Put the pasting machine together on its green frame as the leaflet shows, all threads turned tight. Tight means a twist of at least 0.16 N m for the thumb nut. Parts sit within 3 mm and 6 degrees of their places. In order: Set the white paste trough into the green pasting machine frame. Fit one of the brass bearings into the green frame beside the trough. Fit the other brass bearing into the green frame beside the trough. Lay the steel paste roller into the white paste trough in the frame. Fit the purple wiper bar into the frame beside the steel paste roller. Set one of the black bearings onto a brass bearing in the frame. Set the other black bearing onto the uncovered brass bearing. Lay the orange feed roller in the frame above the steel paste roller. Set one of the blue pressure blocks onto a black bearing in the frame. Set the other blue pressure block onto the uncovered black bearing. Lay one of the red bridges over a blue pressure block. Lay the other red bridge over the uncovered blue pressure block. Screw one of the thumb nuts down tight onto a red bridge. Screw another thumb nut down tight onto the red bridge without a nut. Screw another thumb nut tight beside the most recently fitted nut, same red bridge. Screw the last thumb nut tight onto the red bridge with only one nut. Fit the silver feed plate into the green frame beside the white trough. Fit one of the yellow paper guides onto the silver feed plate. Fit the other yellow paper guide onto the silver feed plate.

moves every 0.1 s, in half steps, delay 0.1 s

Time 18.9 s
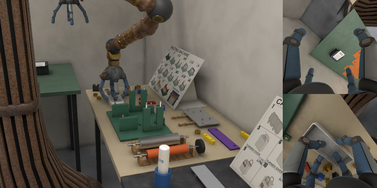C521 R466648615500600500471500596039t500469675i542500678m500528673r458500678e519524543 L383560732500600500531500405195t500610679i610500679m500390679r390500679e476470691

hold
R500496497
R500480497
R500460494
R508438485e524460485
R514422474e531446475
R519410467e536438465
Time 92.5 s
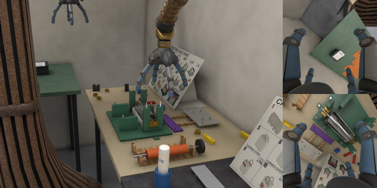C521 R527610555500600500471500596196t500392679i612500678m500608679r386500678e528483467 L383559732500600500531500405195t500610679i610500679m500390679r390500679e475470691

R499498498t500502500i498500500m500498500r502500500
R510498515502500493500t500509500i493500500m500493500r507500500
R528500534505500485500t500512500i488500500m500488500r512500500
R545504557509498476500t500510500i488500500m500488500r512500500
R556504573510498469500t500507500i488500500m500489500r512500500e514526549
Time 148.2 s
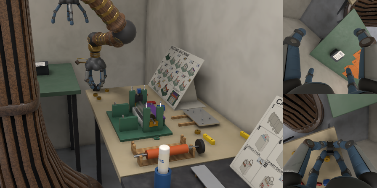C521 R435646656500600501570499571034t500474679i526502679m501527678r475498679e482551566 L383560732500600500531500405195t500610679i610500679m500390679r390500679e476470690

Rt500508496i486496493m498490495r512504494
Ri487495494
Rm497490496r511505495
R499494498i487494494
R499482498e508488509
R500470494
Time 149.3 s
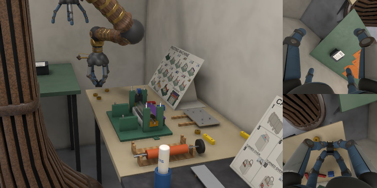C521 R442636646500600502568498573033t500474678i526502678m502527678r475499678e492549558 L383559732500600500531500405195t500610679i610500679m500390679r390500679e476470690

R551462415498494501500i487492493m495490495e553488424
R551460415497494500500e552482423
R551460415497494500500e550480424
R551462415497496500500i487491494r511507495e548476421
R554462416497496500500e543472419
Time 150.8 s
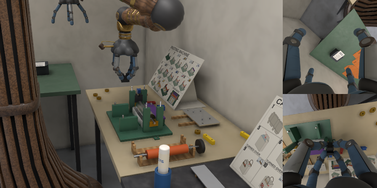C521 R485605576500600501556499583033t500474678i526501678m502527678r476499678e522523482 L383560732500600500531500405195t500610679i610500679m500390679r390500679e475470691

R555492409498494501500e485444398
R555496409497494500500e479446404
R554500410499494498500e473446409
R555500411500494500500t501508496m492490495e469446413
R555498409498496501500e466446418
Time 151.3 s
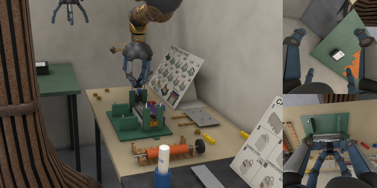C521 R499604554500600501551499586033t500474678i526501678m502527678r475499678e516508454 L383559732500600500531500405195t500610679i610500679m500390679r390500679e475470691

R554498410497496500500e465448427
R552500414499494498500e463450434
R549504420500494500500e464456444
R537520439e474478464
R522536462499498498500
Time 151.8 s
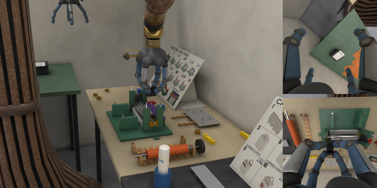C521 R515605528500600501546499589033t500474678i526501678m501527678r475499678e505494433 L383559732500600500531500405195t500610679i610500679m500390679r390500679e475470691

R510544484
R502540496
R498522501
hold
hold
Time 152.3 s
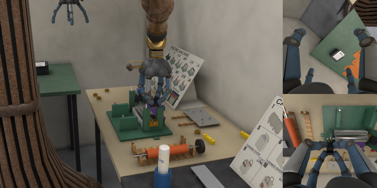C521 R517614524500600500545500589033t500474678i526501678m501527678r475499678e503498432 L383559732500600500531500405195t500610679i610500679m500390679r390500679e475470691

R497498500
hold
Rt501508496m491490495
R497500503t501508496
Rt501508496
R497498500t501508496m492490495
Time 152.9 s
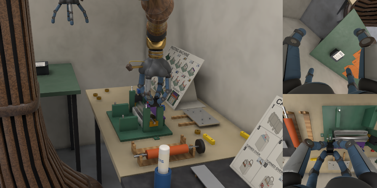C521 R517614525500600500546500589033t500474678i526502678m501527678r475499678e503498432 L383559732500600500531500405195t500610679i610500679m500390679r390500679e475470691

Rt501508496
Rt501508496
R499500498501500502500t501508496
R499504498t501508496
R500508500498498501500t501508496
R498510501t501508496
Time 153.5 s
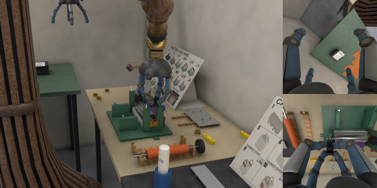C521 R517615525499600500545500589033t500474678i526502678m501527678r475499678e503498432 L383559732500600500531500405195t500610679i610500679m500390679r390500679e475470691

R497508500t501508496
R499508498t501508496
R499508498t501508496
R499508498t501508496
R499506498t501508496
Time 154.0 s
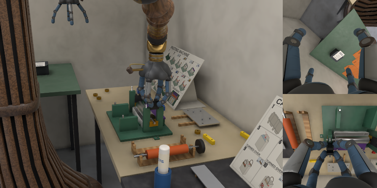C521 R517617525499600500545501589033t500474678i526502678m501527678r475499678e504500433 L383559732500600500531500405195t500610679i610500679m500390679r390500679e475470691

Rt501508496
Rt501508496
Rt501508496
Rt501508496
R499508498t501508496
R499526498t501508496
R499540498t501508496r512508494
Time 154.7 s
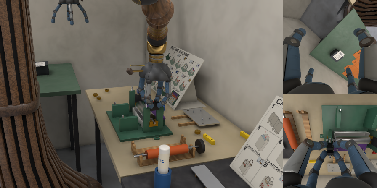C521 R517619525499600500545501589033t500474678i526502678m501527678r475499678e503501433 L383559732500600500531500405195t500610679i610500679m500390679r390500679e475470691

R499546498t501508496
R499542498t501508496
R499530498t501508496e504514510
R499516498t501504498i493496497m496495498r506504497
Rt500499500i499500500m500499500r501500500
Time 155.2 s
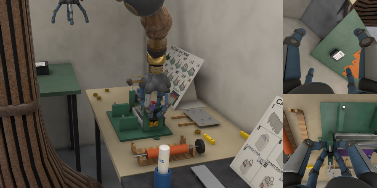C521 R517630525499600500545501589033t500474678i526502678m501527678r475499678e503508435 L383559732500600500531500405195t500610679i610500679m500390679r390500679e475470691

Ri501500500m500501500r499500500
Rt500499500i502499500m499502500r498501500
Rt500498500m499502500r497501500
Rt500497500i502499500m499503500r497501500
R497500500t500494500i506498500m498507500r492501500
Ri507498499r494501500
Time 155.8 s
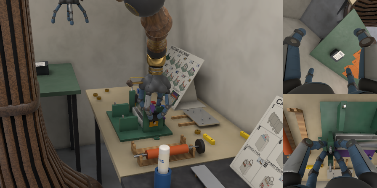C521 R517631525499600500545501589039t500471678i529502679m502530678r472499679e503508436 L383559732500600500531500405195t500610679i610500679m500390679r390500679e475470691

Ri505498500m499503501
Ri502499500
hold
hold
R499494498
R499488498
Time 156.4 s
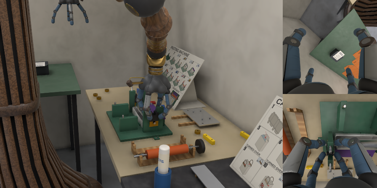C521 R517631525499600500545501589049t500466678i535500679m500535679r466500679e503508436 L383559732500600500531500405195t500610679i610500679m500390679r390500679e475470691

R499474498
R499456498
R499434498
R499416498
R501420492t500494500i506500500m500506500r493500500
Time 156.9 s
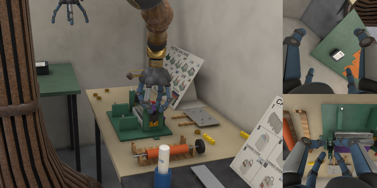C521 R517621525499600500545500589049t500466678i535500679m500535679r466500679e503502433 L383559732500600500531500405195t500610679i610500679m500390679r390500679e475470691

R503440482t500488500i511500500m500511500r488500500e498448483
R506464471
R512484463
R512498460
R511506464
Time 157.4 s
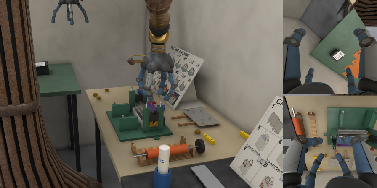C521 R519607520499600500545501589070t500455679i544500679m500544679r456500679e500490427 L383559732500600500531500405195t500610679i610500679m500390679r390500679e475470691

R509512465
R511514464
R511518461
R510522460
R515530450
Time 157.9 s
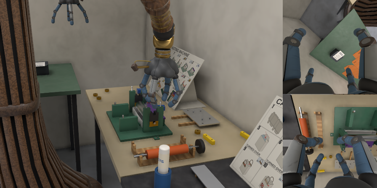C521 R523611508499600500545501589072t500454678i546500679m500545679r454500679e495489422 L383559732500600500531500405195t500610679i610500679m500390679r390500679e475470691

R520542435e477506483
R523550424e474504480
R525554419e474512483
R523554421500502497500
R523552424e456544480
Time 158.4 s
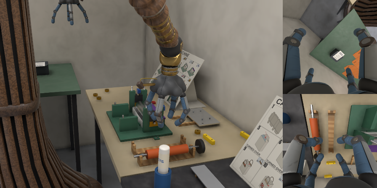C521 R529623490499600500545500589072t500454678i546500679m500545679r454500679e488491417 L383559732500600500531500405195t500610679i610500679m500390679r390500679e475470691

R518544436e460546485
R513532454e482526495
R507518475e494514500
Re501504502
R499498498
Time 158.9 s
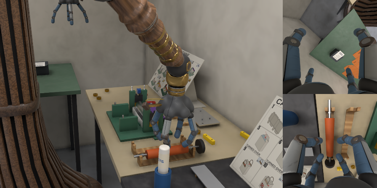C521 R533634475500600501545500589072t500454678i546500679m500545679r454500679e479498413 L383559731500600500531500405195t500610679i610500679m500390679r390500679e475470691

hold
hold
R498524501e498530507
R497548503t500502500i498500500m500497500r503500500e481568509
R497550503t500508500i492500500m500491500r508500500e482564510
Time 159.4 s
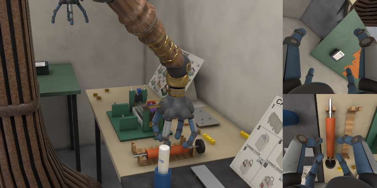C521 R534636475500600500545500589072t500454678i546500679m500545679r454500679e479501414 L383559732500600500531500405195t500610679i610500679m500390679r390500679e475470691

R498538501t500511500i489500500m500488500r512500500e495540512
R498522501t500511500i488500500m500487500r512500500
Rt500511500i488500500m500494500r512500500
Rt500500499i498500500m499498499r502501500
Rt500506497i490499495m499487494r510501495
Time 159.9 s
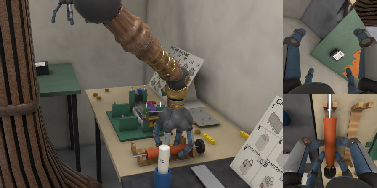C521 R534645475500600500545500589049t500466679i534501680m501534680r467499680e476511416 L383559731500600500531500405195t500610679i610500679m500390679r390500679e475470691

Rt500513492i479498488m499476487r520501488
Rt500519491i473498485m499470484r527502485
Ri476497487m497474486r524504487
Ri480494489m493479489r521506489
Rm492479489
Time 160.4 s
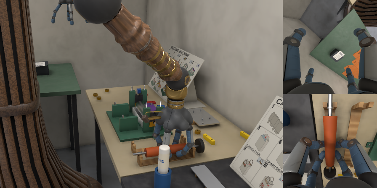C521 R534646475500600500545500589037t500470677i528504676m505527676r473496676e476511416 L383559731500600500531500405195t500610679i610500679m500390679r390500679e475470691

R499492498i480492489m491479489r519508489
R499474498i480491489
R498454501
R494432511500504500500i480490489m490479489r520509489
R489420521500512500500
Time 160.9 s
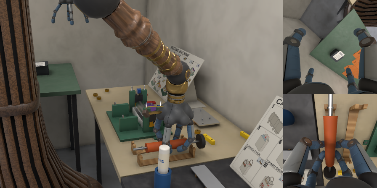C521 R534641475500600500545500589037t500470677i528504676m505527676r473496676e476507414 L383559731500600500531500405195t500610679i610500679m500390679r390500679e475470691

R486428536500524500500t500515492i480488489m489479489r520510489
R481448551500532500500e504500502
R479458558500534500500e509510508
R479460558500536500500i480486489m488480489r520512489e509516511
R478462557501536502500e508522512
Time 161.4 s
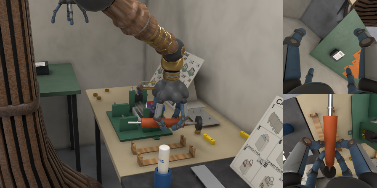C521 R530623487501600500568500574037t500470677i528503676m504527676r473496676e475504412 L383559732500600500531500405195t500610679i610500679m500390679r390500679e475470691

R478462557501536502500e509524513
R478462557500536500500t501515492i480485489m486480489r520513489e510526515
R479460558500536500500e516524518
R479464558500536500500t501515492i480484489r520514489
R481466557500536500500
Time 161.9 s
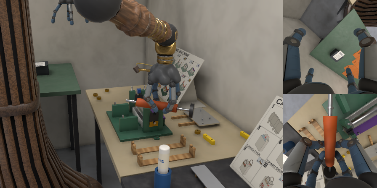C521 R524613504500600500589500545037t500470677i528503676m504527676r473496676e477510415 L383559732500600500531500405195t500610679i610500679m500390679r390500679e475470691

R479470558500536500500t501516491i481482489m485480489r521515488
R478474557500536500500
R478482557500536500500
R478488557500534500500t501515492m484480489r521515488
R478492557502534499500
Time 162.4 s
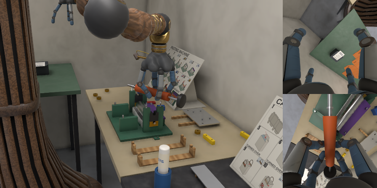C521 R519606520500600499599500512038t500470676i528503676m504527676r473497676e481521423 L383559732500600500531500405195t500610679i610500679m500390679r390500679e475470691

R478496557502536499500e516546542
R479496555500536500500t501516492m482480489r521517488e518546545
R478496557500536500500e514550549
R478498557500536500500e511552552
R479500555500534500500e508550552
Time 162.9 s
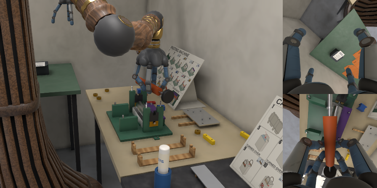C521 R514606536500600500597500477038t500470676i528503676m504527676r473497676e484534434 L383559732500600500531500405195t500610679i610500679m500390679r390500679e475470691

R481510548500530500500t501516492r521518488e503548548
R483526539500526500500t501516491m482479488e497542540
R489554523502516499500t501516491e490534525
R494572508t501516491e484524512
R497566500t501515492e487516506
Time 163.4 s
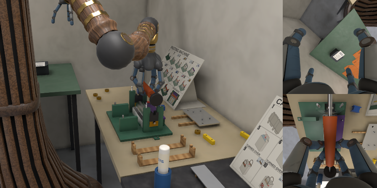C521 R510615547500600500589500455038t500470676i528503676m504527676r473497676e484547446 L383560732500600500531500405195t500610679i610500679m500390679r390500679e475470691

R500546497t501515492e491510505
R500522497t501515492e494504502
Rt501515492e498500501
Rt501516492
Rt501516492
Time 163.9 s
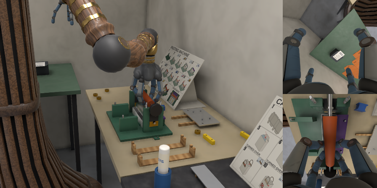C521 R510624547500600500589500455038t500470676i528503676m504527676r473497676e481549447 L383559732500600500531500405195t500610679i610500679m500390679r390500679e475470691

Rt501516492
Rt501516492
Rt501516492
R497496497500502500500t501516491
Rt502516491
Rt502516491
Rt502516492
Rt502516492
R499500498t502516492
R499504498499500498500t502516491
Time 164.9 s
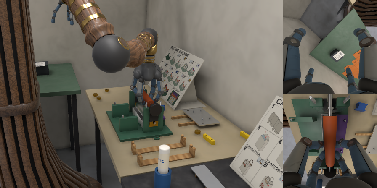C521 R510624546500600500589500455038t500470676i528503676m504527676r473497676e481549446 L383559732500600500531500405195t500610679i610500679m500390679r390500679e475470691

R499506498497498500500t502516491i480483489
R500506497496498498500t502516491r520517488
R499506496t502516491
R497506497499500498500t502516491
R497506497t502516491
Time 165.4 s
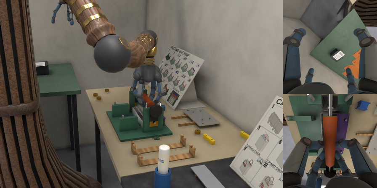C521 R510627546501600498590498456038t500470676i528503676m504527676r473497676e481550447 L383559732500600500531500405195t500610679i610500679m500390679r390500679e475470691

R499506498t502516492
R499506498t502516492
R499508498499500498500t502516491
R499508498t502516491
R499506498t502516491
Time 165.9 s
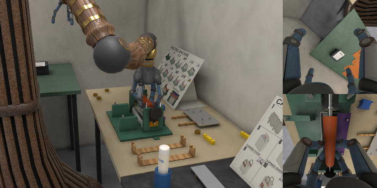C521 R510629546502600497590497456038t500470676i528503676m504527676r473497676e481550448 L383559732500600500531500405195t500610679i610500679m500390679r390500679e475470691

R497506497t502516491
R497506497t502516491
R499504498t502516491
Rt502516491
Rt502516491
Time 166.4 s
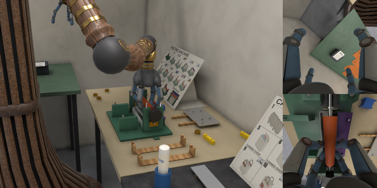C521 R510632546502600496589497455038t500470676i528503676m504527676r473497676e481551448 L383559732500600500531500405195t500610679i610500679m500390679r390500679e475470691

Rt502516491
Rt502516491
R499500498t501508496i489494495m493488495r511506495
Rt500500501i499500500m500499500r501500500
Rt500499500i501500500m500501500r499500500
Rt500499500i501499500m499502500r498501500
Rt500498500i502499500m498502500r498501500
Rt500498500i502499500m498502500r497501500
Rt500491501i510497501m497511501r489503501
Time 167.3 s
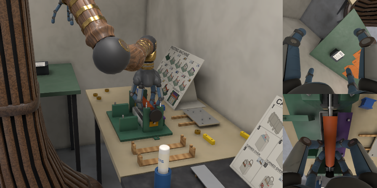C521 R510632546502600497590497456044t500467677i531504676m505530677r470496677e481551448 L383559732500600500531500405195t500610679i610500679m500390679r390500679e475470691

Rt500489501i510497502m496514501r488503502
Rt500493501m497510501
Rt500498501i504499501r496501501
hold
Ri502499501m500500501
R499494498
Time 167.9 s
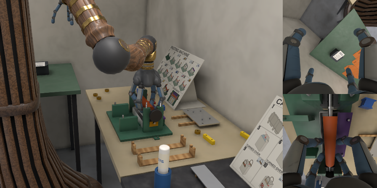C521 R510632546502600497590497456065t500458679i541501678m500543678r458499678e481551448 L383559732500600500531500405195t500610679i610500679m500390679r390500679e475470691

R499488498r499501500
R499474498
R499454498e516488497
R496440511t500504500i495500500m499495500r504500500e524488509
R494438532501502502500e528500529
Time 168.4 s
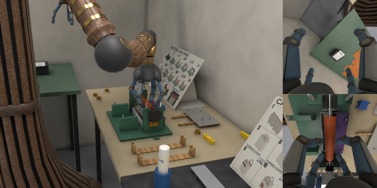C521 R510624546502600497589497455065t500458679i542500679m500543679r458500678e482549448 L383559732500600500531500405195t500610679i610500679m500390679r390500679e475470691

R492444558m500496500
R491454580500502500500t500503499i494500498m500494498r504500499
R490462594500504500500t500501500i499500500m500499500r501500500
R490470597i501500500e539520599
R488480583500502500500e543502582
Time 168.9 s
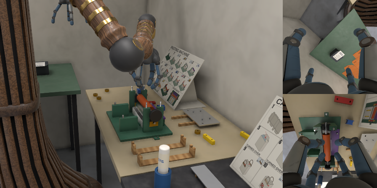C521 R509611566501600497588498453054t500463678i536500678m500536678r463500678e491553464 L383559732500600500531500405195t500610679i610500679m500390679r390500679e476470691

R490490562e546482558
R494496548502502499500m500501500e553466542
R494498548503502500500e554462543
R494502551503502500500e535480546
R494506548e514498546
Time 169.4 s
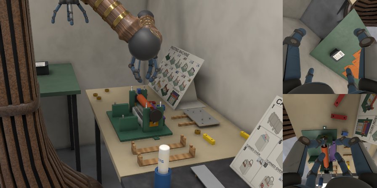C521 R507609584501600497588498452056t500462679i538500679m500538679r462500678e504548481 L383559732500600500531500405195t500610679i610500679m500390679r390500679e475470691

R493512546503502500500e504506544
R494518548e503510546
R494526556e502512557
R491538575503502500500e500512572
R489544587503504500500e497510585
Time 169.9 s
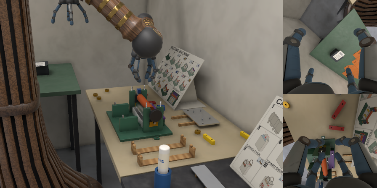C521 R505615600500600497587499450056t500462679i538500679m500538679r462500678e507550495 L383559732500600500531500405195t500610679i610500679m500390679r390500679e475470691

R489546590e493508589
R490546591503502497500e490506589
R490546591504504499500e489504590
R490546591e477510589
R489544590504502499500
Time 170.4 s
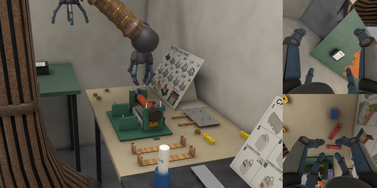C521 R503628626499600497585499447056t500462679i538500679m500538679r462500678e505551521 L383560732500600500531500405195t500610679i610500679m500390679r390500679e475470691

R487544588
R492544587506502498500
R494538575506504498500e479486579
R495528552
R497516530
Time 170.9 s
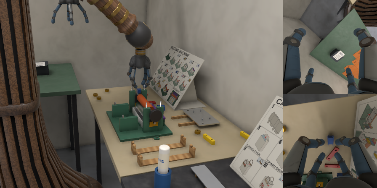C521 R501640650499600499584500445056t500462679i538500679m500538679r462500678e498550546 L383560732500600500531500405195t500610679i610500679m500390679r390500679e476470691

hold
hold
R499498496
hold
R499508498
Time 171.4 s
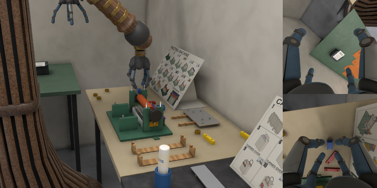C521 R500642652500600500584500445056t500462679i538500679m500538679r462500678e497550550 L383559732500600500531500405195t500610679i610500679m500390679r390500679e476470691

R499524496
R499532493t500505500i495500500m500494500r504500500
R498528494t500511500i489500500m500489500r510500500
R499518496t500512500i488500500m500488500r511500500
Rt500512500i488500500m500487500r511500500
